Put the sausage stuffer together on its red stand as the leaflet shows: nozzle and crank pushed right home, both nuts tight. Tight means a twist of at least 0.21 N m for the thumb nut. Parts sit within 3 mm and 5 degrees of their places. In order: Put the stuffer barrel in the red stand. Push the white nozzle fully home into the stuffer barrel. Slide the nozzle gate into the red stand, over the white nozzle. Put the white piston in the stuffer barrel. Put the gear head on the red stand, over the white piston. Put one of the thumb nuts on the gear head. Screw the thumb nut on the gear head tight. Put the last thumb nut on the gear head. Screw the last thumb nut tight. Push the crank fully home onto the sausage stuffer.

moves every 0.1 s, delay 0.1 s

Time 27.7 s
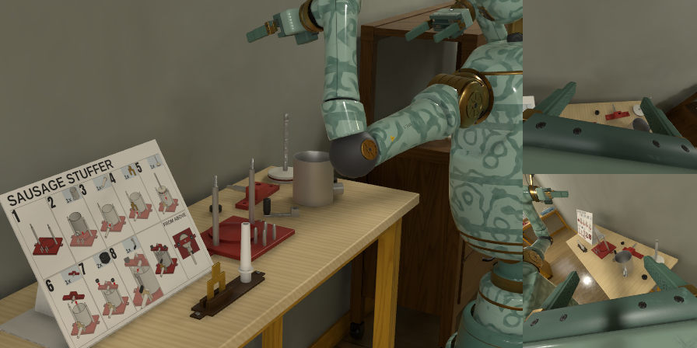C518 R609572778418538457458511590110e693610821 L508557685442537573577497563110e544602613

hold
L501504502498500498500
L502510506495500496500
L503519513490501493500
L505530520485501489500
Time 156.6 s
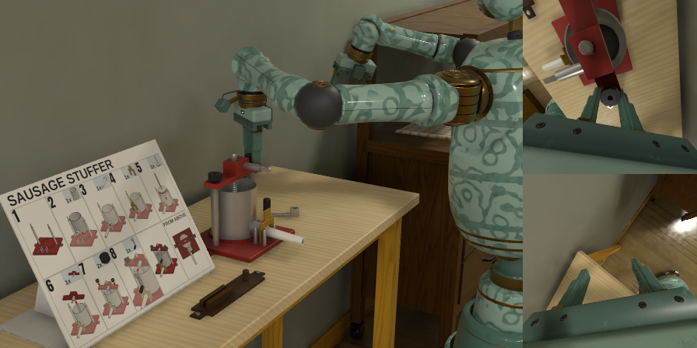C518 R565625830470594516593526526071e652590813 L498633701501600500468501595030e529584637

L497499501501555502500
L497499501501554502500e501495498
L497499501501554502500
L497499502501554501500
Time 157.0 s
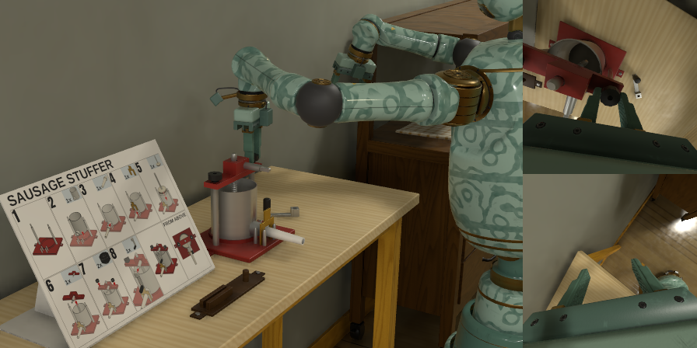C518 R565625830470594516593526526071e652590813 L498633700501600499538500592030e529583637

L497499502502555501500
L497499502502555501500
L498499502501554501500
L498499503501555501500
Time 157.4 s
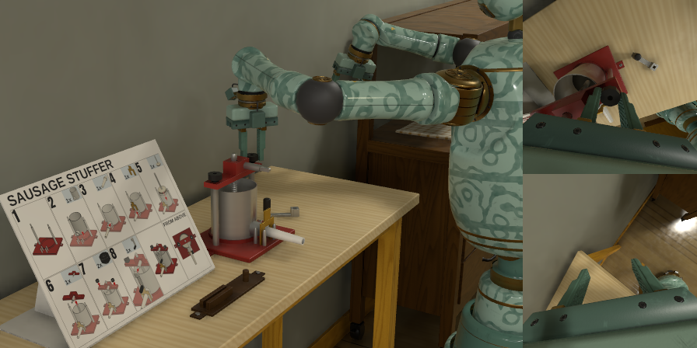C518 R564625830470594516593526526071e652590813 L498633700500600499597500525030e530582637

L498499503501555501500
L499499503501555500500
L499499503501555500500e500495500
L500499503501554500500
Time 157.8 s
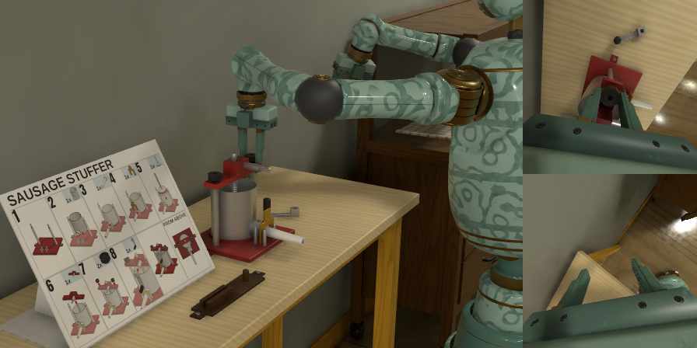C518 R564625830470594516593525526071e652590813 L497633700500600499589500455030e530581637

L500499503500555500500
L500499503500554500500
L500499502500552500500
L500499502500548501500
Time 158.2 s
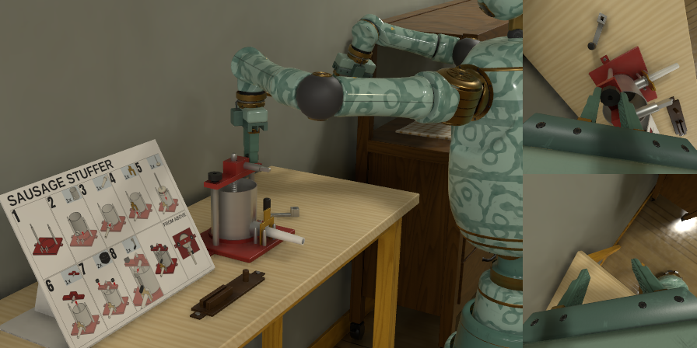C518 R564625830470594516593525526071e652589813 L497633700500600500528500404030e530579637

L500499502500530501500
L500499501500510500500
hold
hold
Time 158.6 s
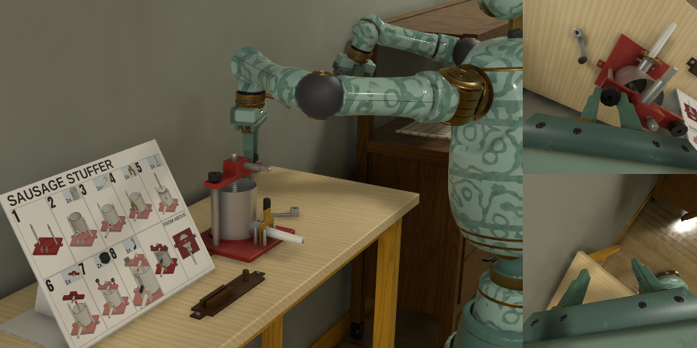C518 R564625830470594516593525526071e652589813 L497633701500600500472500404030e530579637

L500499501500500500510
hold
hold
hold
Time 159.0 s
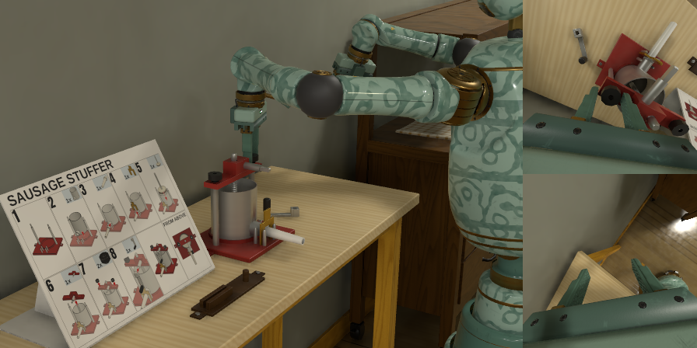C518 R564625830470594516593525526071e652589813 L497633701500600500472500404040e530579637

L501500499500496500500
L501499499500477501500
L500499499500456501500
L500499499501446500500
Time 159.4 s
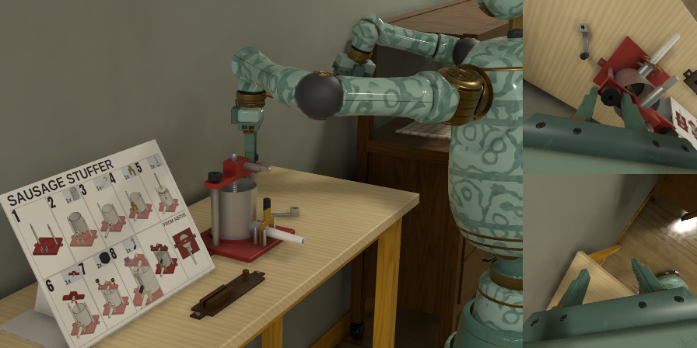C518 R564625830470594516593525526071e652589813 L497633701500600500487500401040e530579637

L500500499501443500500e500500498
L501499499501443500500
L501499500501442500500
L501500499500442500500
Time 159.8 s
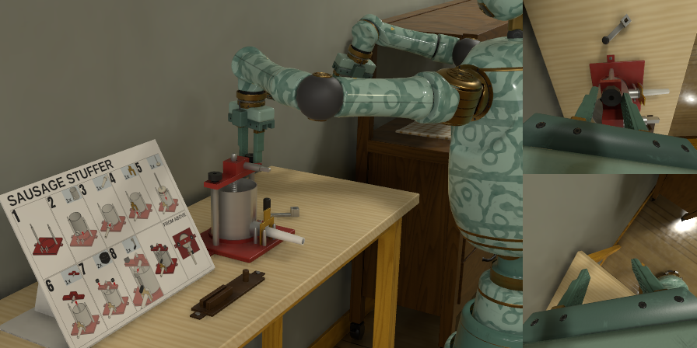C518 R564625830470594516593525526071e652590813 L497633701499600500574501432040e530580636

L501499499500444499500
L501499500501443500500
L501499500501442500500
L501500500501443500500
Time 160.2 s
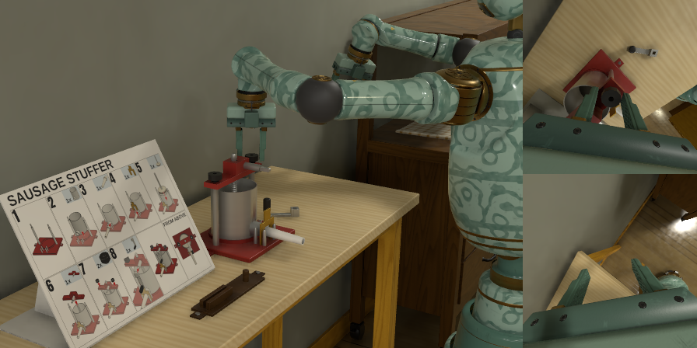C518 R564625830470594516593525526071e652589813 L497633700499600500600501502040e530581636

L501500500500443500500
L501499500500443500500e500498499
L501499500501443500500
L501499500501442500500
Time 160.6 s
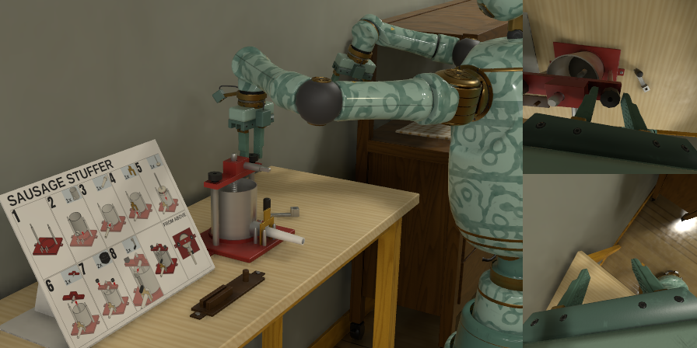C518 R564625830470594516593525526071e652590813 L497633701499600500554501584040e530582637

L501500500500443499500
L501500501500442499500
L500500501501442500500
L500499500501444500500
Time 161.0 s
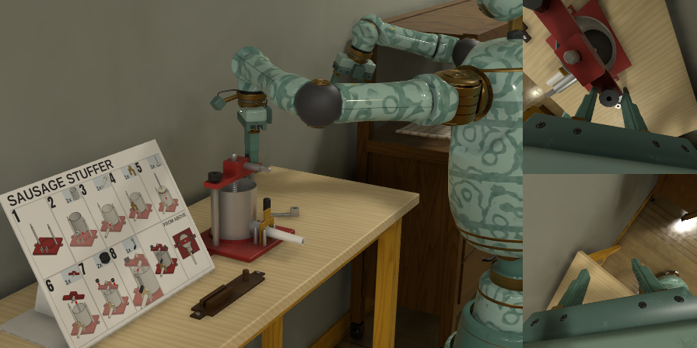C518 R564625830470594516593525526071e652590813 L498633701500600500470500595040e529583637

L500499500500443500500
L500499500500442500500
L500500500500442500500
L500500500501443500500
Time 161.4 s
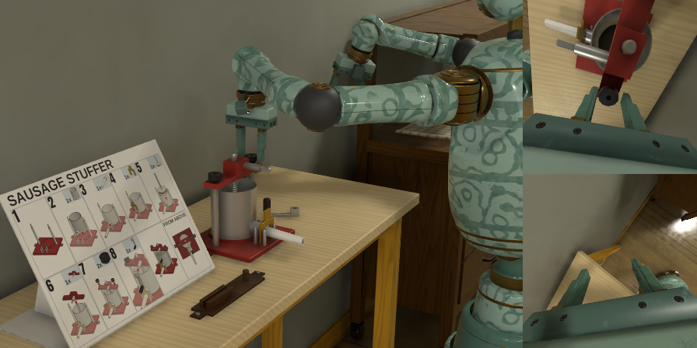C518 R564625830470594516593525526071e652590813 L497633701499600500408499538040e529585637

L500499500501443500500e500500500
L500499499501445499500
L500499500501451499500
L500500499500470500500
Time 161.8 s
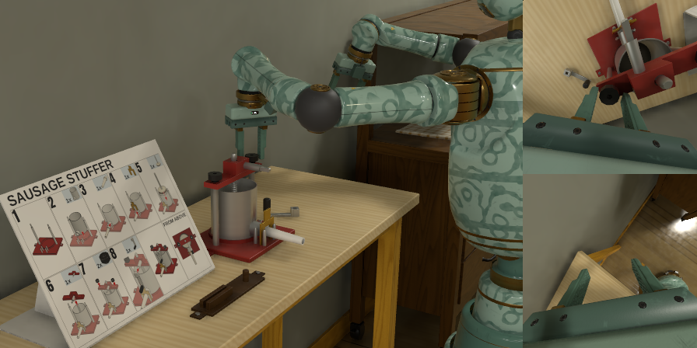C518 R564625830470594516593525526071e652590813 L497633701499600501410500457040e529586637

L500500499500489500460
hold
hold
hold
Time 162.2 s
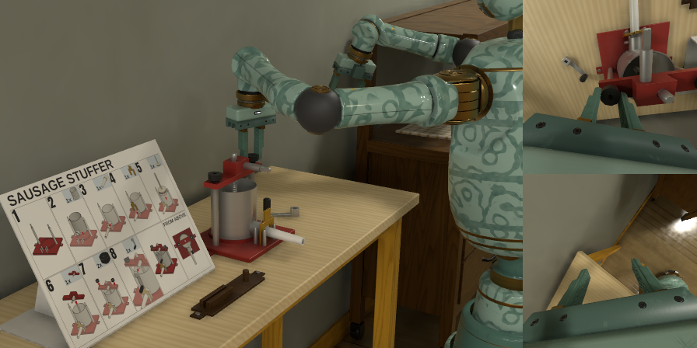C518 R565625830470594516593526526071e652590813 L497633701500600501419500441030e529587637

L500499499500504501500
L500499500500522501500
L500499500499542501500
L500499499499551501500
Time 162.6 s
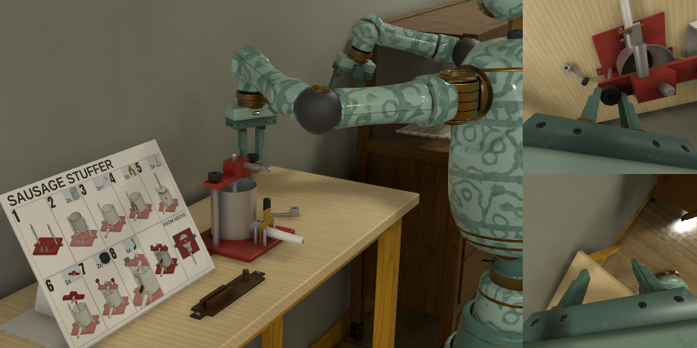C518 R564625830470594516593525526071e652590813 L497633701500600501408500461030e529587637

L500499499499553501500
L499499499499554501500
L499499499499555501500
L499499499499554502500
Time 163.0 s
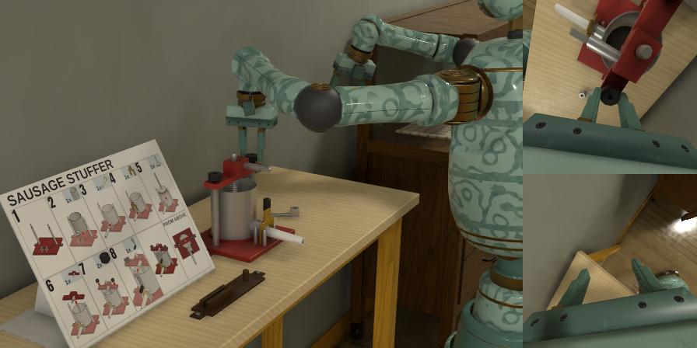C518 R565625830470594516593526526071e652590813 L498633701501600500408501539030e529586637

L498499499500555502500
L498499499500556502500
L498499499500555502500e500493499
L497500499500554502500
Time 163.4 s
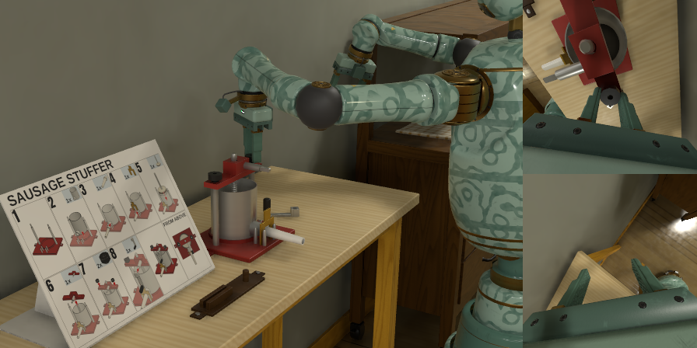C518 R565625830470594516593526526071e652590813 L498633701501600500467500594030e529585637

L497500499500554502500
L497500500500555502500
L497500500500555502500
L497500500500555502500
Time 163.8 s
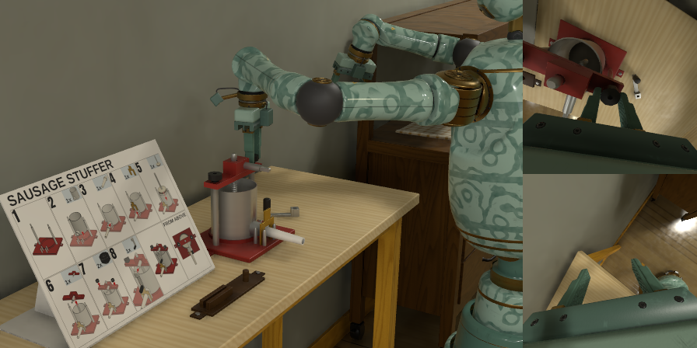C518 R565625830470594516593526526071e652590813 L498633700501600499546500589030e530583637

L497500501501555502500
L497500501501555502500
L497500502501555502500
L497500502500554501500
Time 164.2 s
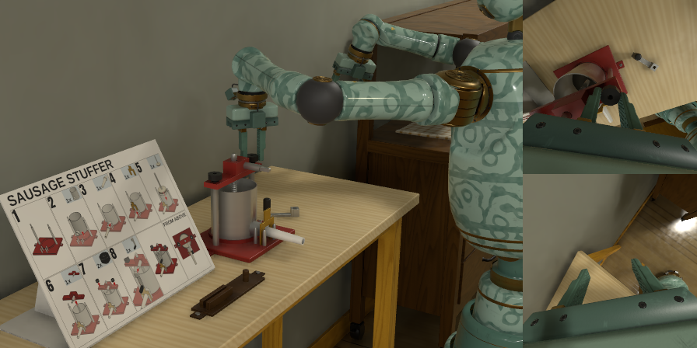C518 R564625830470594516593526526071e652590813 L498633700500600499596500527030e530582636

L498500502500556501500
L498500502501555501500
L498500502501555501500e500495499
L499500502500555501500
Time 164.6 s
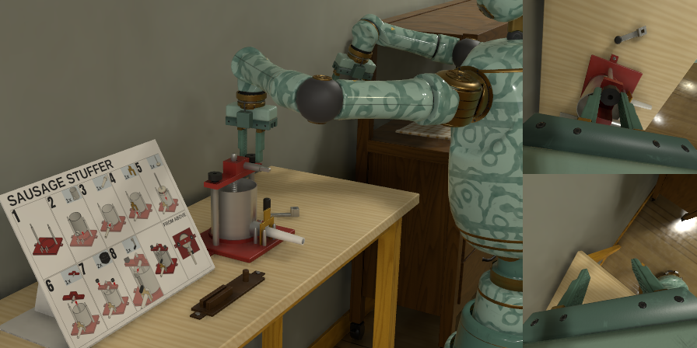C518 R564625830470594516593525526071e652590813 L497633700500600499585500447030e530581636

L499500502500555501500
L499500502501555501500
L500500502500555501500
L500500502500553501500
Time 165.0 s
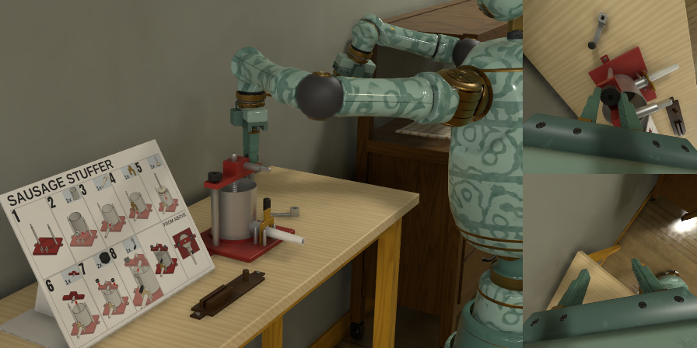C518 R564625830470594516593525526071e652590813 L497633700500600500519500402030e530580637

L500500502500548500500
L500500501500529500500
L500500500501511501500
hold
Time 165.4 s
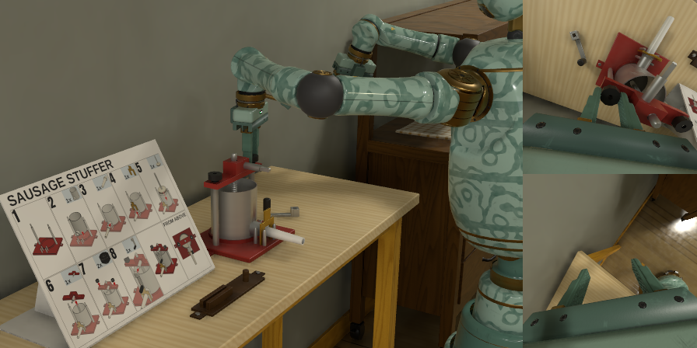C518 R564625830470594516593525526071e652590813 L497633701500600500465500406030e530579637

hold
L500500500500500500510
hold
hold
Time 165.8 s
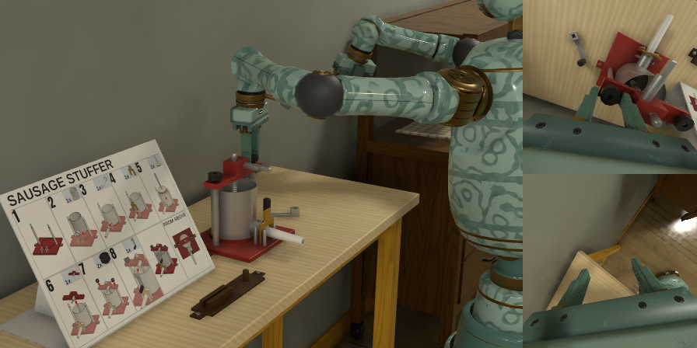C518 R564625830470594516593525526071e652590813 L497633701500600500463500407040e530579637

hold
L501499500501496500500
L501499500501477500500
L500499499500456500500
L500499499500445500500
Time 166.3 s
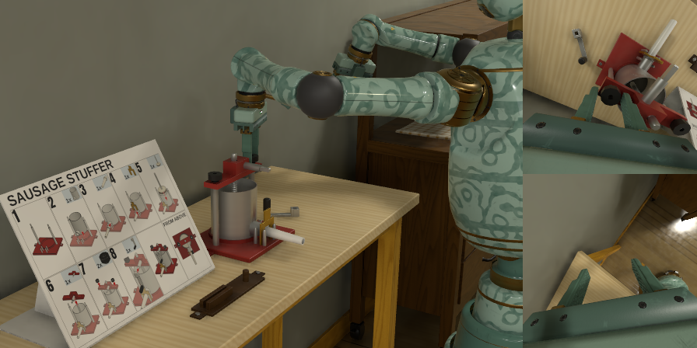C518 R564625830470594516593525526071e652590813 L497633701500600501478501403040e530579636

L501500499500443500500e499499499
L501500499501443500500
L501499500501443500500
L501499499500443500500
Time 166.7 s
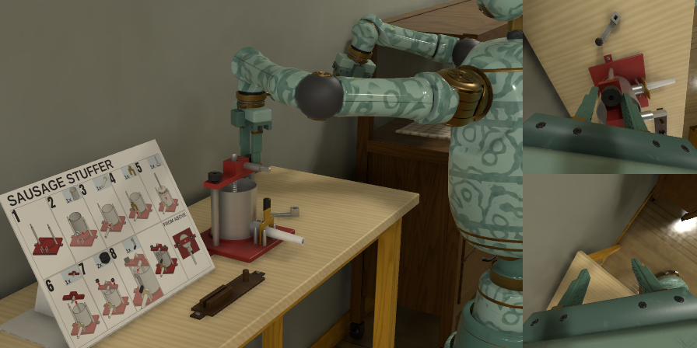C518 R564625830470594516593525526071e652590813 L497633701499600500550500413040e530580636

L501499499500443500500
L502500500501443500500
L501500500501442500500
L501499500501442500500
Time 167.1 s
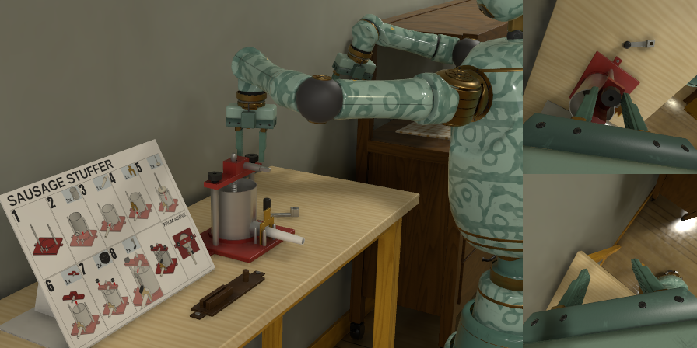C518 R564625830470594516593525526071e652590813 L497633700499600500600501493040e530581636

L501499500500443500500
L501500500500443500500e500501500
L501500500501443500500
L501499500501443500500
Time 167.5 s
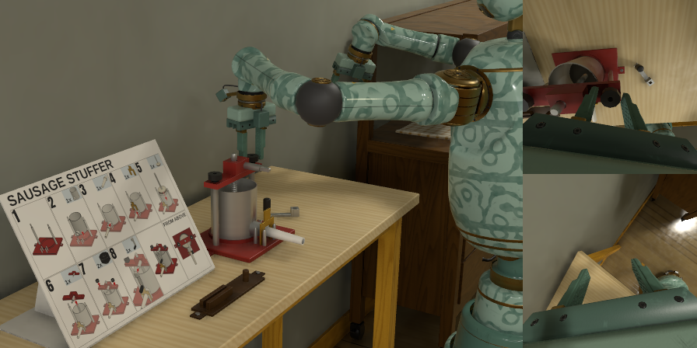C518 R564625830470594516593525526071e652590813 L497633700499600499569501572040e530583637

L501499500501443499500
L501500501500443499500
L500500501500442500500
L500499500500442500500e500500500
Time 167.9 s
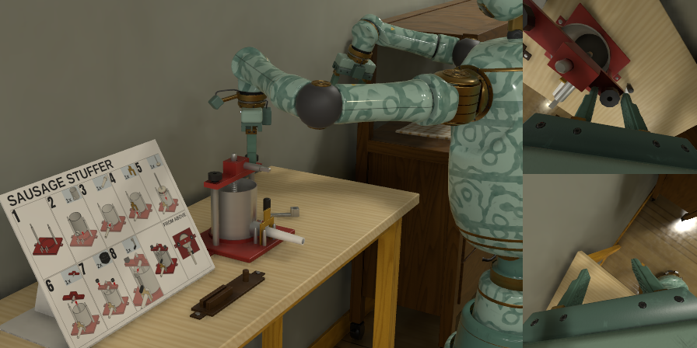C518 R564625830470594516593525526071e652590813 L498633701500600500489500599040e529584637

L500499500501443500500
L500500500501442500500
L501500500500443499500
L500499500500442499500
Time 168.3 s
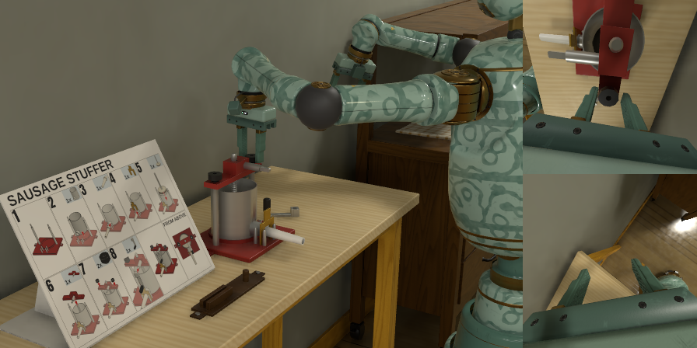C518 R564625830470594516593525526071e652590813 L497633701499600501417499555040e529585637

L499499500500443500500
L500500499501445500500
L500500499501451500500
L500499500500470500500
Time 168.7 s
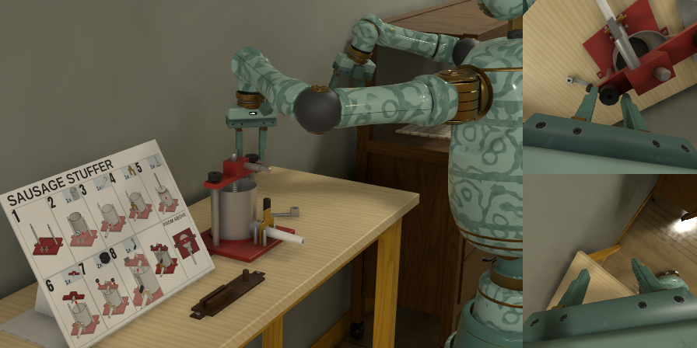C518 R564625830470594516593525526071e652590813 L497633701499600500404500472040e529587637

L501499501500489500460
Le500496499
L500500499
hold
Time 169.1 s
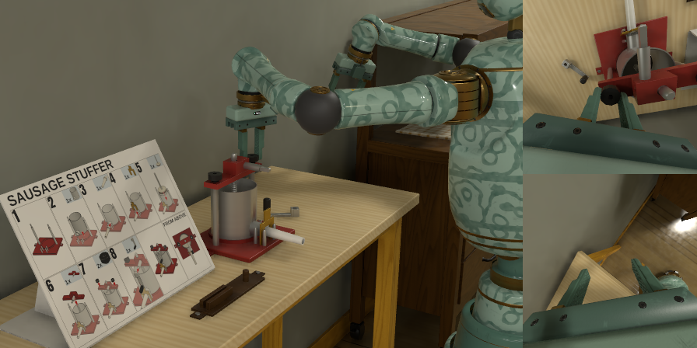C518 R564625830470594516593526526071e652590813 L497633701499600500415500447030e529587637

L500500499500505500500
L500500499500524500500
L500500499500544500500
L500500499499555501500
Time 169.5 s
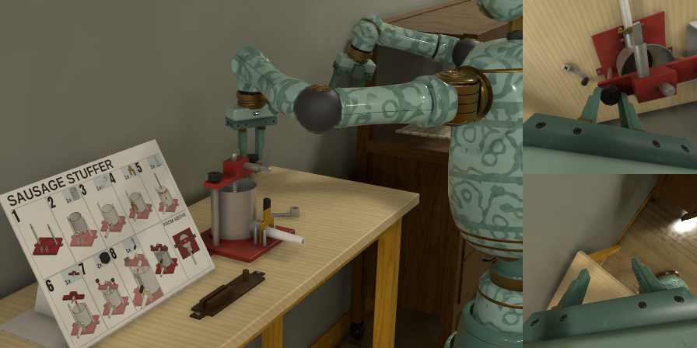C518 R564625830470594516593526526071e652590813 L497633701499600500412500453030e529586637

L500500499499558501500
L500500498499558501500
L499500498499558501500
L499500498499559501500
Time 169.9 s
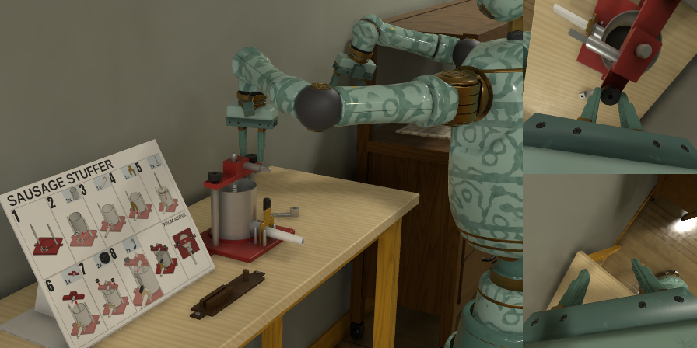C518 R565625830470594516593526526071e652590813 L498633701500600501409500541030e529585637

L498500498499559501500
L498500499499558502500
L497500499500559502500
L497500499500559502500e501494498
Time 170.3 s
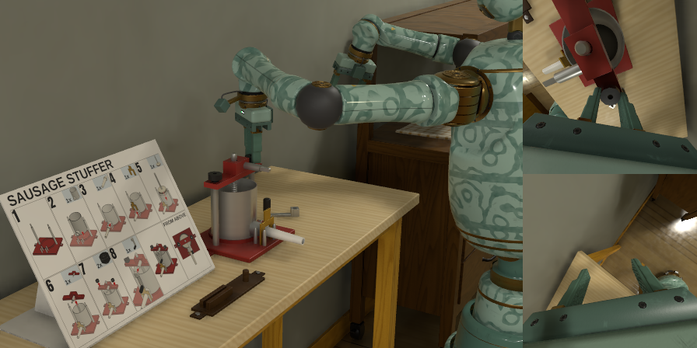C518 R565625830470594516593526526071e652590813 L499633701501600500474500596030e529584637

L497500499500558502500
L497500500500558502500
L497500500500558502500
L497500501500559502500
